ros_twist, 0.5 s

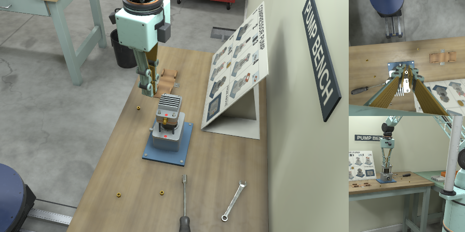R 844 210 183, 1 0 -100, 22 97 0, 9. Base. Camera 1027 -374 725, -12 67 -74, 98 20 2

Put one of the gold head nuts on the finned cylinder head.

twist: {linear: {x: 0.066, y: 0.009, z: 0.093}, angular: {x: 0.00, y: 0.00, z: -1.30}}
gripper: {position: 0.007}
cmd_vel: {linear: {x: 0.000, y: 0.000}, angular: {z: 0.000}}
